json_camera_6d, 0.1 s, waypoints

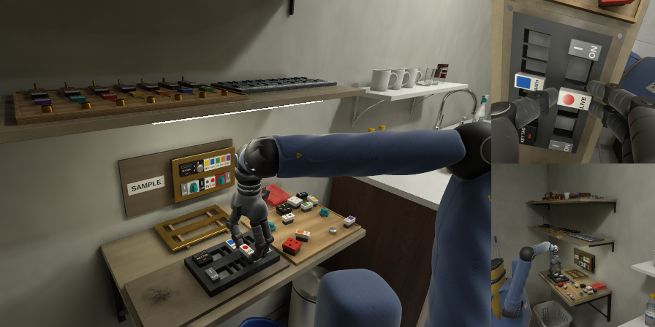R 5 234 818, -2 93 38, 72 28 -63, 38, tips 0 -31 176, 15 28 178, -15 31 178. Base. Camera 602, 2 -93 -38
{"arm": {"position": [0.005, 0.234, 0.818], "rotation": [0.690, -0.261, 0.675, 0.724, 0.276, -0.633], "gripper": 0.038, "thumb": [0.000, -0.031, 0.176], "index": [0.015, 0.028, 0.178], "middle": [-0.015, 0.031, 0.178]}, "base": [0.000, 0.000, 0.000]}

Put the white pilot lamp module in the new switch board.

{"arm": {"position": [0.005, 0.241, 0.821], "rotation": [0.696, -0.259, 0.670, 0.718, 0.278, -0.638], "gripper": 0.018, "thumb": [0.000, -0.020, 0.173], "index": [0.015, 0.021, 0.176], "middle": [-0.015, 0.021, 0.176]}, "base": [0.000, 0.001, 0.000]}
